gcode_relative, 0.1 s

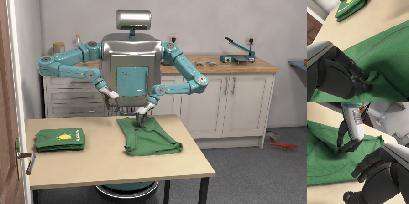R 379 -147 114, -8 6 -100, 59 81 0, 30, tips 15 24 124, 21 69 125, 4 69 125. L 414 10 22, 3 -4 -100, -56 82 -5, 0, tips 15 -36 125, 21 -50 126, 4 -48 125. Base. Camera 2229 -355 856, -91 22 -35, 21 98 5

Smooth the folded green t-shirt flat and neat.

T1 G91 G1 X0.0 Y0.0 Z0.0 A0.0 B0.0 C0.0 S30.6
T2 G91 G1 X-0.1 Y0.0 Z1.6
